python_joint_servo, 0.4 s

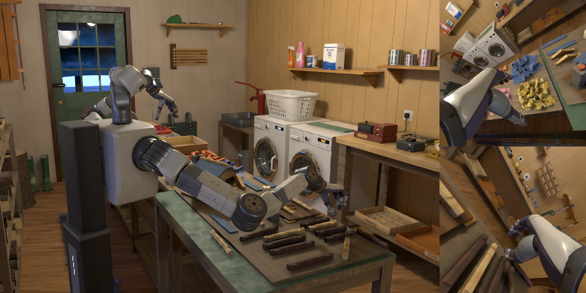R joints 42 50 -30 77 31 -51 9, 700 -498 81, 25 -32 -91, 97 3 26, 29, tips 15 25 124, 24 68 125, 6 69 125, -10 40 66, -22 39 60. L joints 106 76 -67 110 -94 94 -147, 480 380 366, 0 0 -100, -100 0 0, 96, tips 15 12 123, 21 -106 124, 4 -106 125, -13 -107 122, -28 -104 102. Torso joints 683. Base. Camera -593 -1330 685, 62 75 -23, 77 -64 0
right.servo_j([0.735, 0.881, -0.523, 1.347, 0.545, -0.898, 0.163])
right.gripper.move(0.029)
right.move_thumb(0.015, 0.025, 0.124)
right.move_index(0.024, 0.068, 0.125)
right.move_middle(0.006, 0.069, 0.125)
right.move_ring(-0.010, 0.040, 0.066)
right.move_little(-0.022, 0.039, 0.060)
left.servo_j([1.845, 1.330, -1.173, 1.919, -1.640, 1.634, -2.570])
left.gripper.move(0.096)
left.move_thumb(0.015, 0.012, 0.123)
left.move_index(0.021, -0.106, 0.124)
left.move_middle(0.004, -0.106, 0.125)
left.move_ring(-0.013, -0.107, 0.122)
left.move_little(-0.028, -0.104, 0.102)
torso.move(0.683)
base.move(0.000, 0.000, 0.000)

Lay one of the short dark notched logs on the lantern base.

right.servo_j([0.777, 0.950, -0.572, 1.295, 0.976, -0.836, -0.316])
right.gripper.move(0.030)
right.move_thumb(0.015, 0.024, 0.124)
right.move_little(-0.021, 0.039, 0.060)
